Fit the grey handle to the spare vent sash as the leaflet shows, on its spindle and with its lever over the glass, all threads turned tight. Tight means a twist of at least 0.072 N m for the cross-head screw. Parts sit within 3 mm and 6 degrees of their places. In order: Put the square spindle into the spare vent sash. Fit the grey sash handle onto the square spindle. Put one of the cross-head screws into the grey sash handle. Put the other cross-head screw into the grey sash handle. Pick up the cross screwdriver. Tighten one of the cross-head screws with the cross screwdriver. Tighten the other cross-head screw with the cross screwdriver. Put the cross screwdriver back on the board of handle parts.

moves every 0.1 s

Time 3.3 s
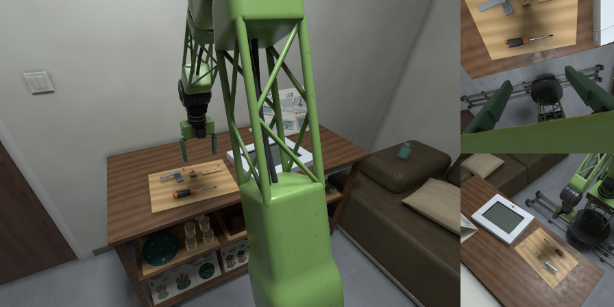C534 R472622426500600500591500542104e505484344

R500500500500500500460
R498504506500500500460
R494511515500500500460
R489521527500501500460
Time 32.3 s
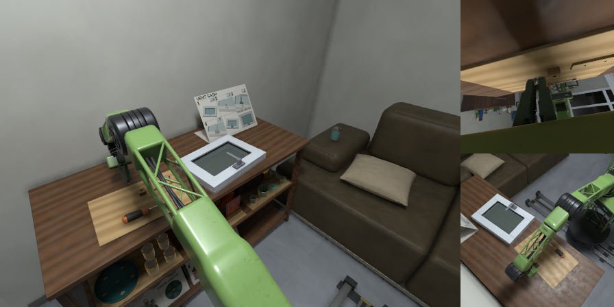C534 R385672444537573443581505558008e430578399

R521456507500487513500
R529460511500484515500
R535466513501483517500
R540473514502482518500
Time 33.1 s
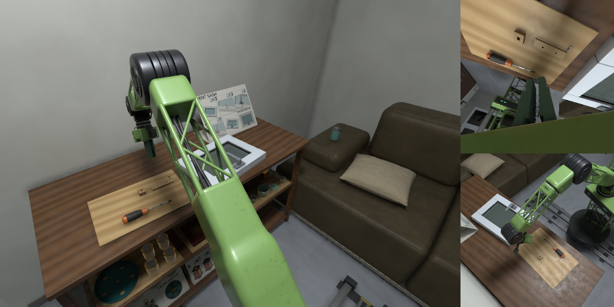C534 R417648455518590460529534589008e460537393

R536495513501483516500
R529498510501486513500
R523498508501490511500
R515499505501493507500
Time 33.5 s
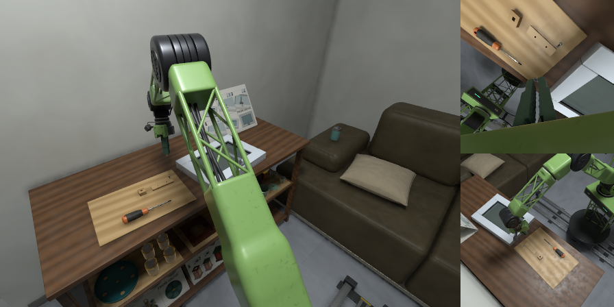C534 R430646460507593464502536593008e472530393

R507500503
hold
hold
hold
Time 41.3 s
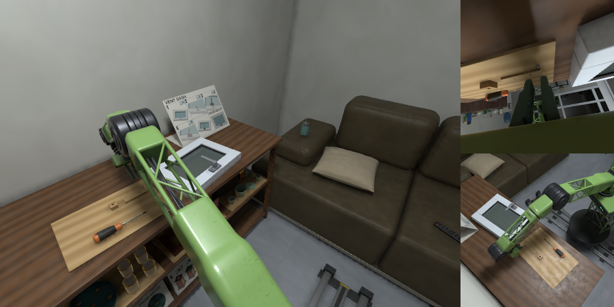C534 R394675450550571450571499570014e429582400

R503506498
hold
hold
hold
hold
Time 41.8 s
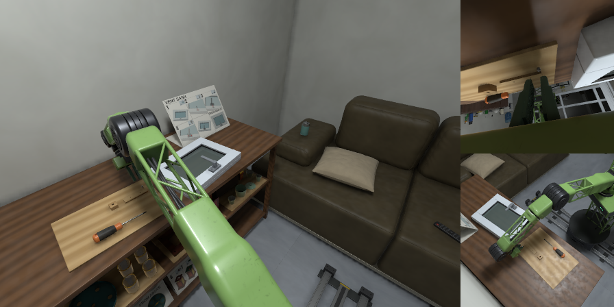C534 R394676449549571450572500570014e429582401

hold
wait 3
R504505498500505500500
R509510496500510500500
R510513495500509500500
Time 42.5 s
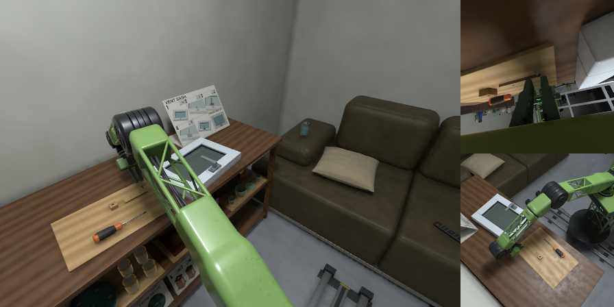C534 R397679448545571445578500563014e431581402

R508513493500505500500
R506511494500503500500
R504507496
R502504498
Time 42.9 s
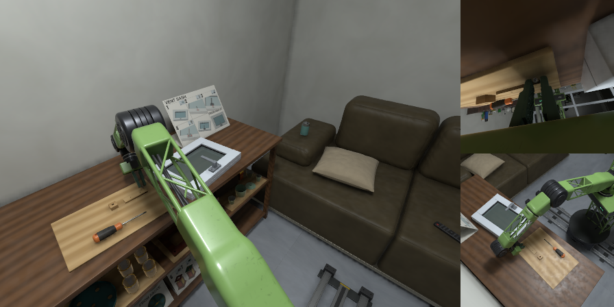C534 R399683446543571443580500560014e433580403

hold
hold
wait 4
R500500500500500500486
hold
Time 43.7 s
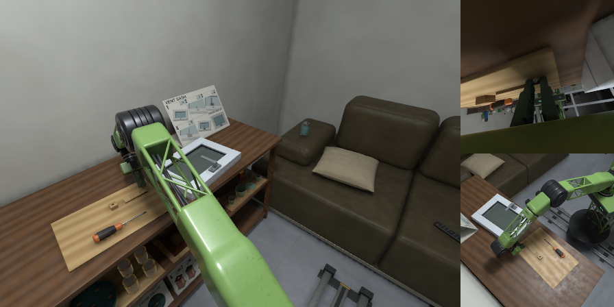C534 R399683446543571443580500560009e433580403

hold
hold
R500493500
R501481500502501500500
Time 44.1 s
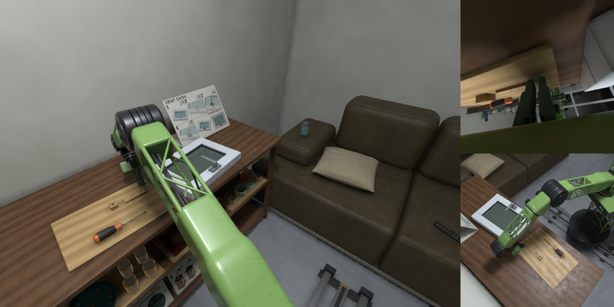C534 R399681446542571444580499560008e434579403

R507470502507505500500
R518463505513509500500
R530465509518512500500
R538473511522515501500
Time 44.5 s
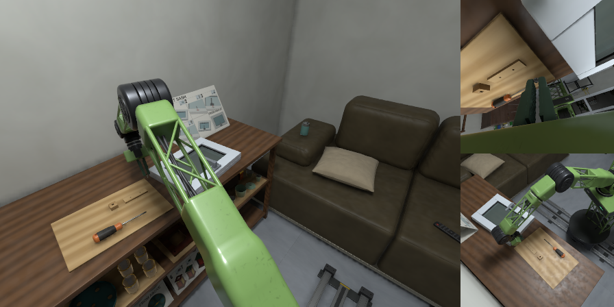C534 R409667449535582455588488545008e443558398

R544482514525517501500
R550488515528519500500
R553492517531521500500
R551495517531521500500
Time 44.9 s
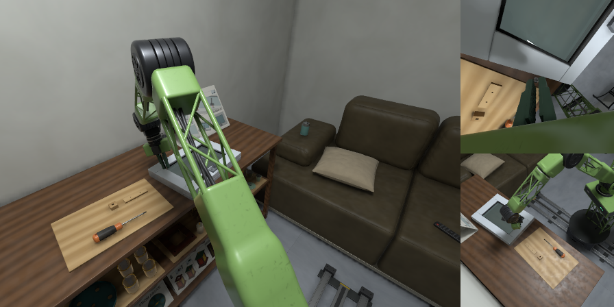C534 R431662456525596485597476508008e461532389

R549497516529520500500
R544500514526517499500
R540500512523515499500
R535500511521514499500
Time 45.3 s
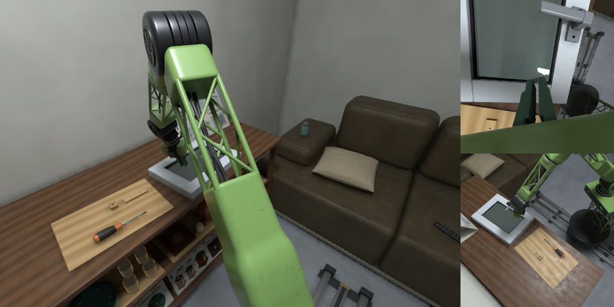C534 R450662461525596515594480474008e473519382

R534501511518512499500
R533501510517511500500
R532502510516511500500
R533502510515510499500
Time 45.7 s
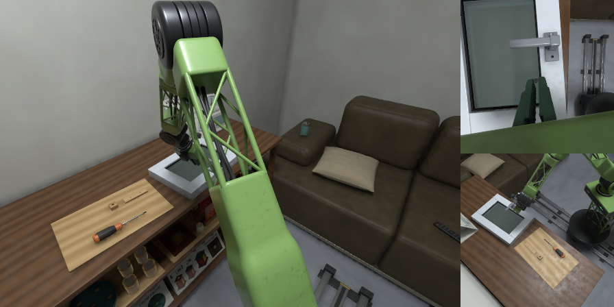C534 R465662466529590534588489454008e478515381

R534504510514509499500
R532508509512508500500
R527511508510507500500
R517515505506504499500
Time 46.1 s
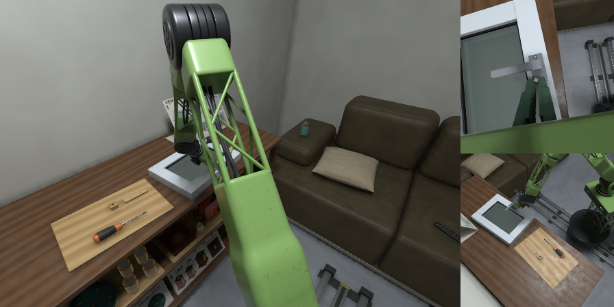C534 R478666469533583545582498443008e483516384

R506516501502502499500
R500511500
hold
hold
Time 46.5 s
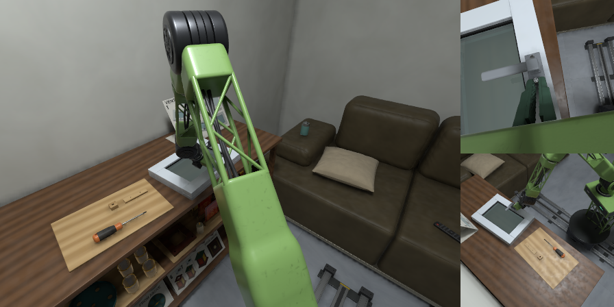C534 R479670469535582545581497442008e482519387

hold
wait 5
R500501500
R501503501
R501504501
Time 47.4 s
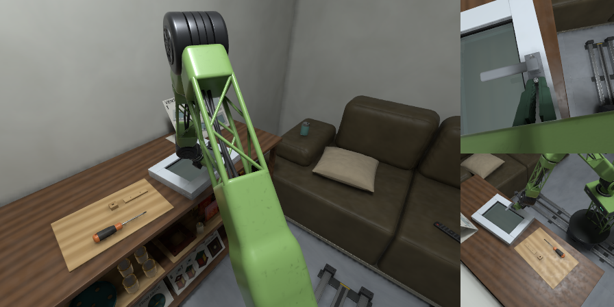C534 R479671470535582545581497442008e482519387

R500505500
R500505499
R500505500
R500503500
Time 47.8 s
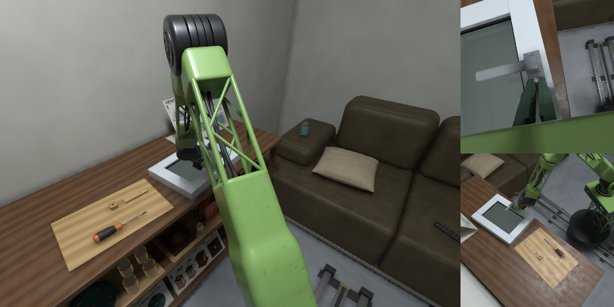C534 R479673470535582545581497442008e481520389

hold
hold
R500500500500500500510
R500500500500500500506
hold
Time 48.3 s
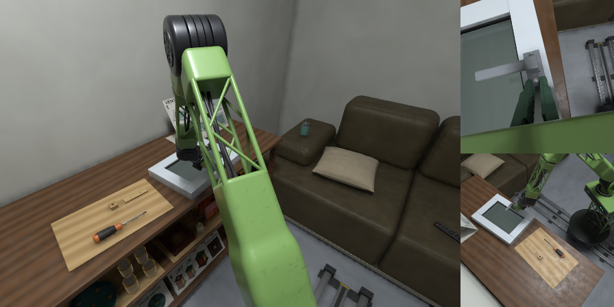C534 R479673469535582545581497442014e481520389

hold
R500499499
R497492495499499500500
R495486491497497499500
R500488491493493496500
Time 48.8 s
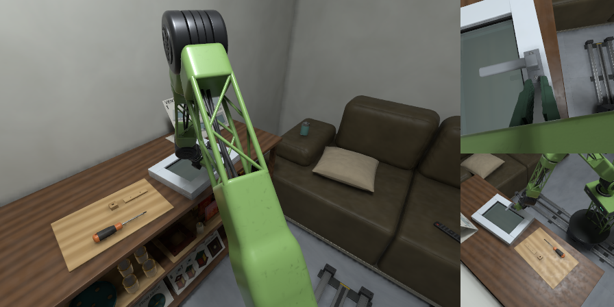C534 R478670467534583544583496444014e481518386

R506495493488489493500
R509498494485488492500
R509499494484487492500
R509500495484487492500
